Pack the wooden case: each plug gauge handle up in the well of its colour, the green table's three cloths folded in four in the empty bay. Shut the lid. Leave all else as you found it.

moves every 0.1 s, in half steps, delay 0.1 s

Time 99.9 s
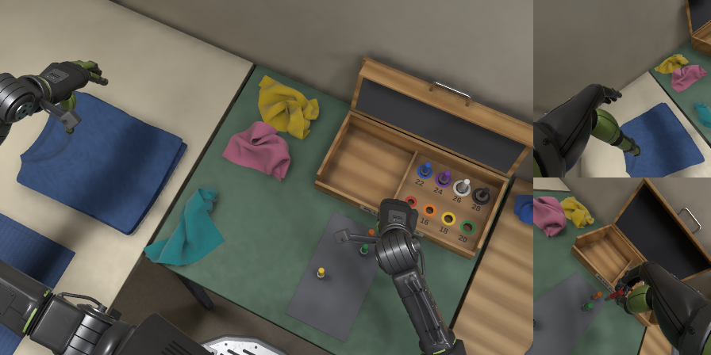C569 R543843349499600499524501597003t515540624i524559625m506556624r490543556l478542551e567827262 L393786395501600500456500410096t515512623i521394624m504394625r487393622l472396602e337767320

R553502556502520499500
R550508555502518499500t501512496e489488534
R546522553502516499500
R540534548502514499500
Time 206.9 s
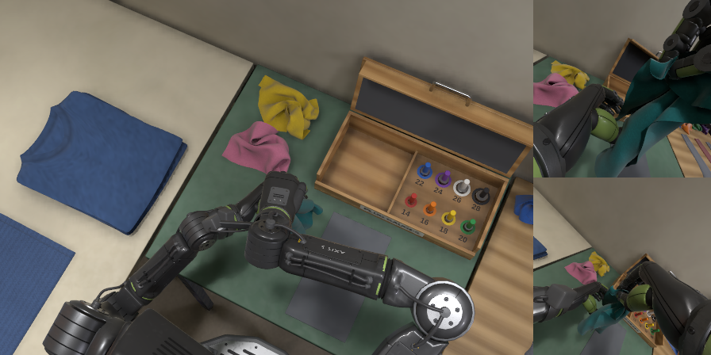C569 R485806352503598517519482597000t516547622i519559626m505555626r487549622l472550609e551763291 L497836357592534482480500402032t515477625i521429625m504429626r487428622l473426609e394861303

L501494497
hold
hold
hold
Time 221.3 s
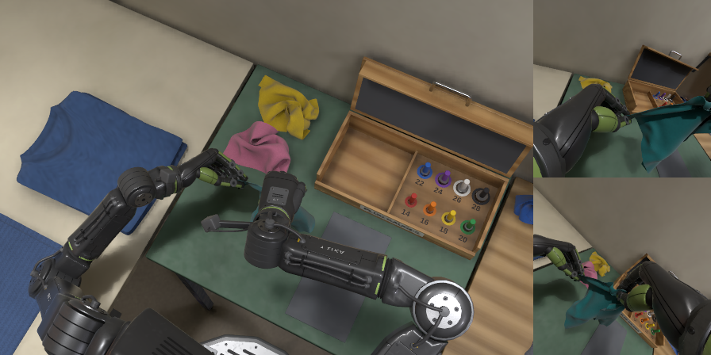C569 R485807353503598517519483597000t516547622i519559626m505555626r487549622l472550609e551763291 L466833371582550472468500405000t518460626i522446627m504453626r487453622l473451609e366847318

hold
hold
hold
hold
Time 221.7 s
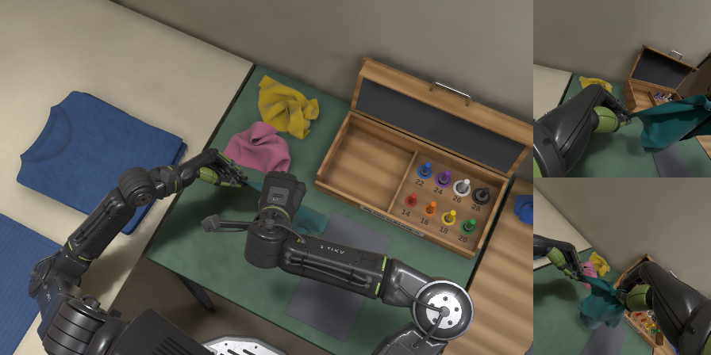C569 R485807353503598517519482597000t516547622i519559626m505555626r487549622l472550609e551763291 L466833371582550473468500405000t517460626i522446626m504453626r487453622l473451609e365847318

hold
hold
hold
hold
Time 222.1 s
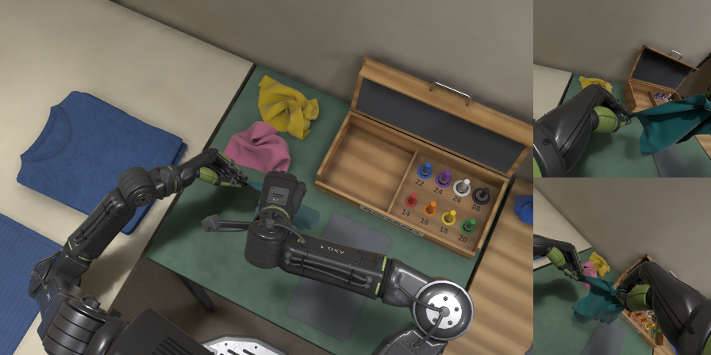C569 R485807353503598517519482597000t516547622i519559626m505555626r487549622l472550609e551763291 L466833371582550473468500405000t517460626i522446626m504453626r487453622l473451609e365847318

hold
hold
hold
hold
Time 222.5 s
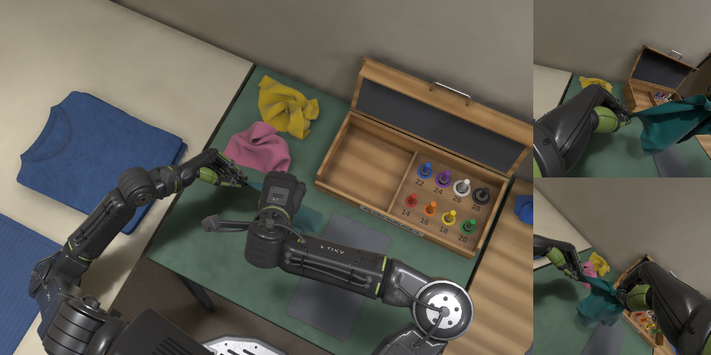C569 R485807353503598517519482597000t516547622i519559626m505555626r487549622l472550609e551763291 L466833371582550473468500405000t517460626i522446626m504453626r487453622l473451609e365847318

hold
hold
hold
hold
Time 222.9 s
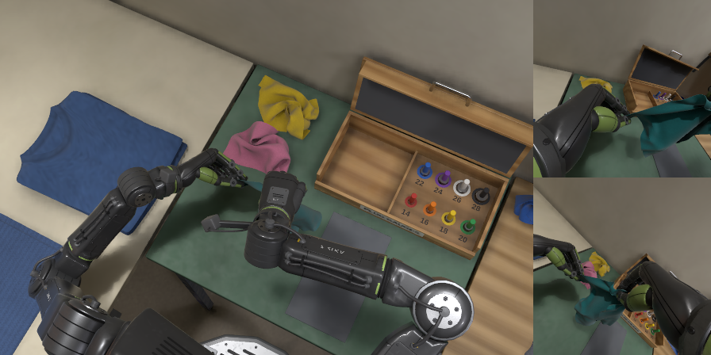C569 R485807353503598517519482597000t516547622i519559626m505555626r487549622l472550609e551763291 L466833371582550473468500405000t517460626i522446626m504453626r487453622l473451609e365847318

hold
hold
hold
hold
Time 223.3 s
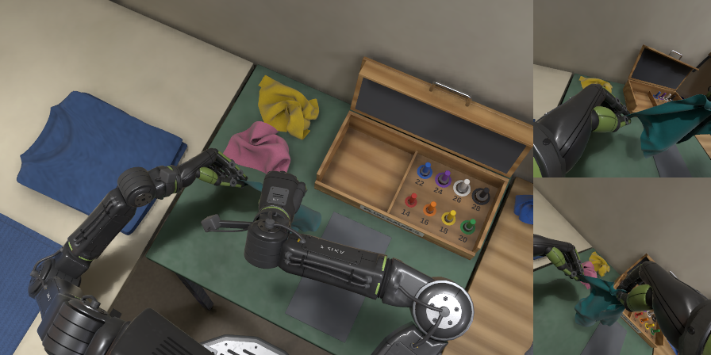C569 R485807353503598517519482597000t516547622i519559626m505555626r487549622l472550609e551763291 L466833371582550473468500405000t517460626i522446626m504453626r487453622l473451609e365847318

hold
hold
hold
hold
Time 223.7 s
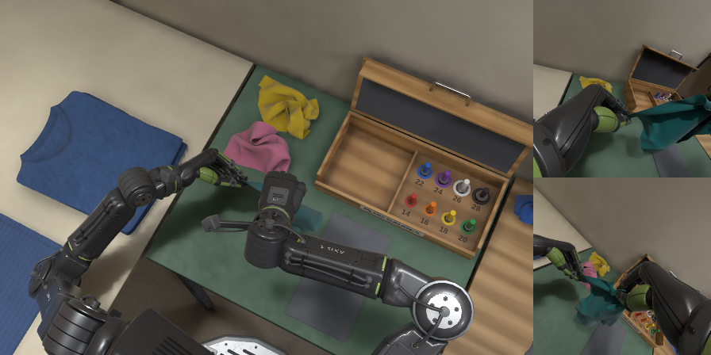C569 R485807353503598517519482597000t516547622i519559626m505555626r487549622l472550609e551763291 L466833371582550473468500405000t517460626i522446626m504453626r487453622l473451609e365847318

hold
hold
hold
hold
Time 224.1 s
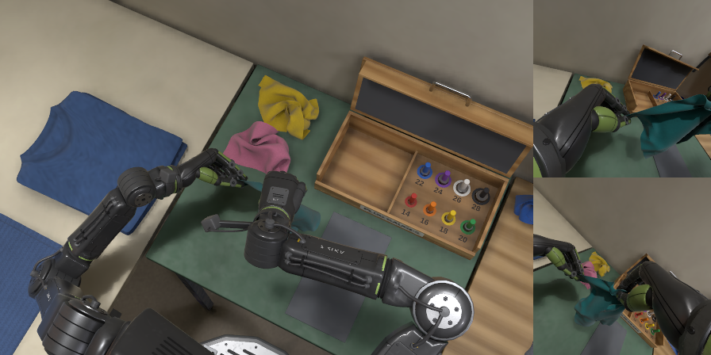C569 R485807353503598517519482597000t516547622i519559626m505555626r487549622l472550609e551763291 L466833371582550473468500405000t517460626i522446626m504453626r487453622l473451609e365847318

hold
hold
hold
hold
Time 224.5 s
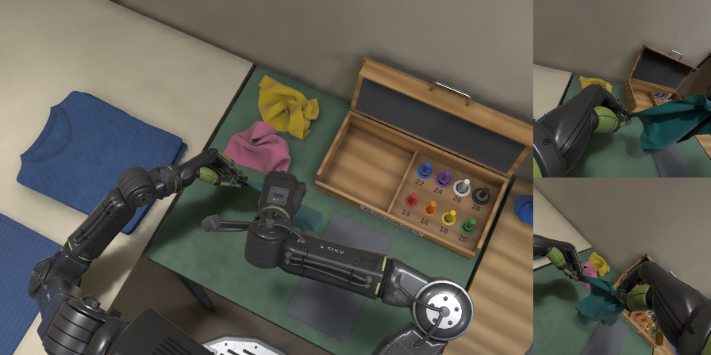C569 R485807353503598517519482597000t516547622i519559626m505555626r487549622l472550609e551763291 L466833371582550473468500405000t517460626i522446626m504453626r487453622l473451609e365847318

hold
hold
hold
hold
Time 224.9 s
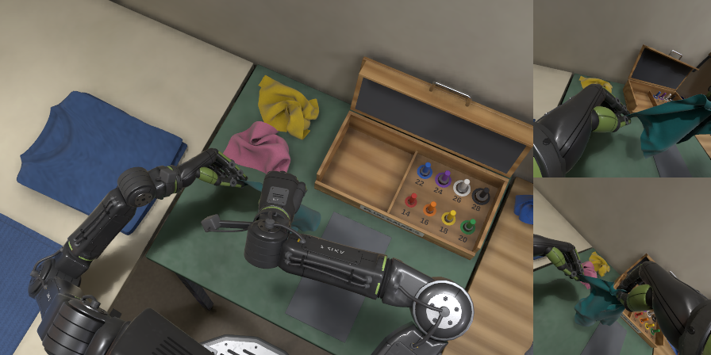C569 R485807353503598517519482597000t516547622i519559626m505555626r487549622l472550609e551763291 L466833371582550473468500405000t517460626i522446626m504453626r487453622l473451609e365847318

hold
hold
hold
hold
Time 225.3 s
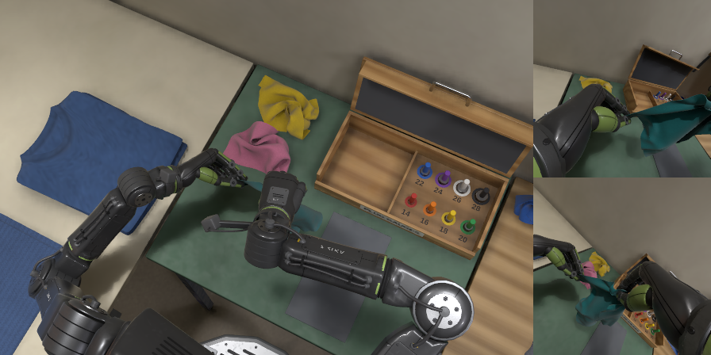C569 R485807353503598517519482597000t516547622i519559626m505555626r487549622l472550609e551763291 L466833371582550473468500405000t517460626i522446626m504453626r487453622l473451609e365847318

hold
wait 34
L501492494t498490497i499506498m500502499
L503486493t500479492i498512495m501505497
L505484494t501467485i498519492m501508495
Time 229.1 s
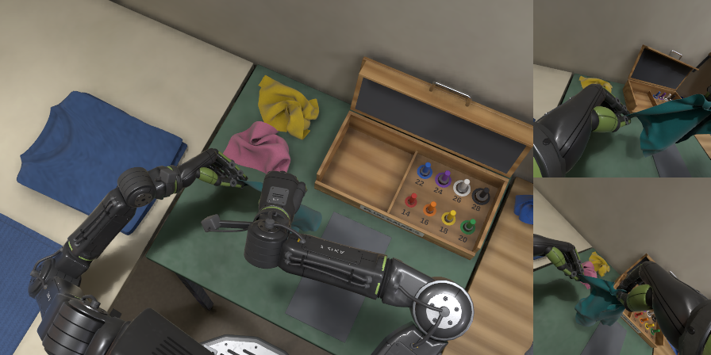C569 R485807353503598517519482597000t516547622i518559626m505555626r487549622l472550609e551763291 L466833371582550473469500405000t517459626i521446626m504453626r487453622l473451609e366847318

L507484493t503461479i498522489m502510494
L507484493
L505484494i499526488m502507496
L504488495t502469482
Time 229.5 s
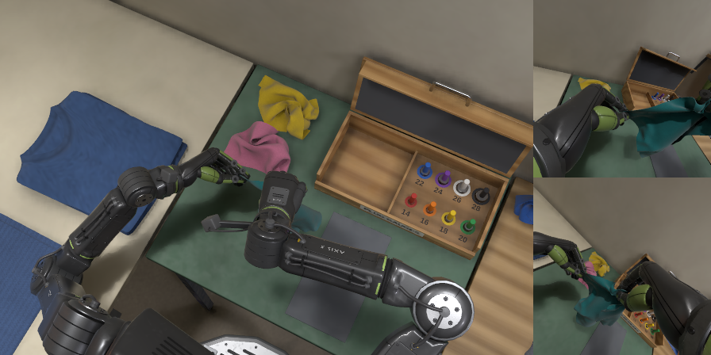C569 R485806352504598517519482597000t516547622i518559626m505555626r487549622l472550609e551763291 L467830370582550473469500405000t518450623i522441627m504459622r487453622l473451609e366846320

Lt503472483
hold
hold
hold
